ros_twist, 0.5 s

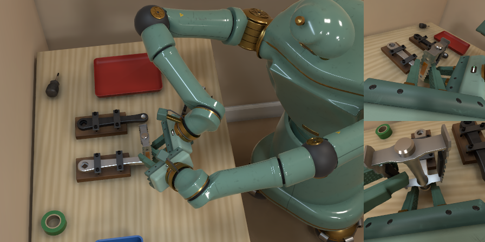R 617 -249 843, 54 -47 -70, -65 -76 0, 27. L 648 -234 899, -17 -91 -37, -98 18 1, 21. Camera 1229 377 2216, -44 -37 -81, -62 78 -2

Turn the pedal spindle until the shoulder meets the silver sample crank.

right_twist: {linear: {x: -0.004, y: -0.015, z: -0.001}, angular: {x: -0.01, y: 0.05, z: 1.30}}
right_gripper: {position: 0.027}
left_twist: {linear: {x: -0.044, y: 0.023, z: 0.007}, angular: {x: 0.01, y: 0.00, z: 0.48}}
left_gripper: {position: 0.020}
